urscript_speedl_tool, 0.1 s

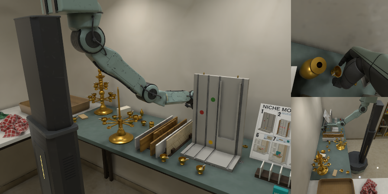R 396 645 1345, 7 96 -25, 97 0 26, 31, tips 20 22 149, 20 91 150, 8 53 90, -14 48 79. Base. Camera 1484, -1 29 96, 100 3 0

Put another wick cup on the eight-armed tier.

speedl(in_tool([0.002, 0.001, 0.013, 0.00, 0.00, 0.00]), a=5)
rq_move(197)
set_thumb([0.000, 0.039, 0.002])
set_index([0.001, -0.041, 0.001])
set_middle([0.000, 0.000, 0.000])
set_ring([0.000, 0.000, 0.000])
set_base([0.000, 0.000, 0.00])
